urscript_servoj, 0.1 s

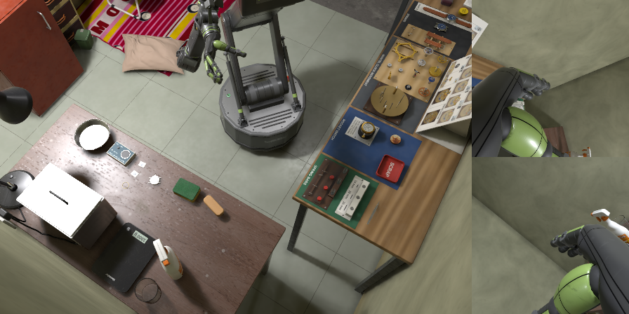R joints 31 34 11 138 23 -80 104, 489 -299 1250, 84 54 -7, 54 -84 6, 96, tips 15 -12 123, 21 106 124, 4 106 125, -13 107 122, -28 104 102. L joints 30 57 38 128 89 -80 110, 375 312 1333, 45 -89 5, -87 -43 22, 96, tips 15 12 123, 21 -106 124, 4 -106 125, -13 -107 122, -28 -104 102. Torso joints 427. Base. Camera 1334 -511 2338, -43 10 -90, 30 95 -3
servoj([0.5402, 0.5924, 0.1930, 2.4067, 0.4095, -1.4037, 1.8179]) # right
rq_move(0) # right
set_thumb([0.015, -0.012, 0.123]) # right
set_index([0.021, 0.106, 0.124]) # right
set_middle([0.004, 0.106, 0.125]) # right
set_ring([-0.013, 0.107, 0.122]) # right
set_little([-0.028, 0.104, 0.102]) # right
servoj([0.5221, 0.9922, 0.6600, 2.2318, 1.5494, -1.3991, 1.9229]) # left
rq_move(0) # left
set_thumb([0.015, 0.012, 0.123]) # left
set_index([0.021, -0.106, 0.124]) # left
set_middle([0.004, -0.106, 0.125]) # left
set_ring([-0.013, -0.107, 0.122]) # left
set_little([-0.028, -0.104, 0.102]) # left
set_torso([0.427])
set_base([0.000, 0.000, 0.0000])

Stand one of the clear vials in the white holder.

servoj([0.5423, 0.5921, 0.1915, 2.4088, 0.4094, -1.4062, 1.8190]) # right
servoj([0.5217, 0.9912, 0.6633, 2.2304, 1.5517, -1.4010, 1.9209]) # left
set_base([0.044, -0.022, 0.0136])
